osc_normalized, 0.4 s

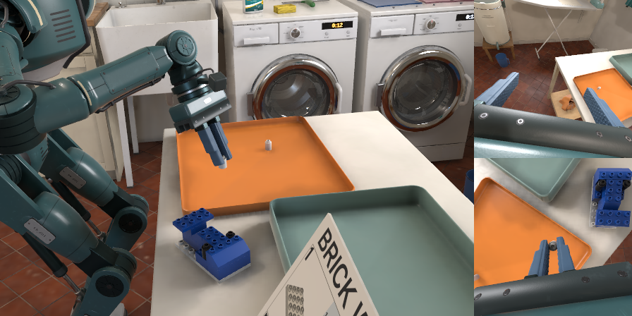R 471 -363 108, 34 -25 -91, -60 -80 0, 14. L 441 282 379, 82 -29 -50, -35 -93 -4, 110. Base. Camera 494 -1158 510, 1 89 -46, 100 -3 -5

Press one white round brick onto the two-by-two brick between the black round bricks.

[-0.051, -0.565, -0.004, 0.006, 0.001, -0.225, 1.00, 0.000, 0.000, 0.000, 0.000, 0.000, 0.000, -1.00, 0.000, 0.000, 0.000]
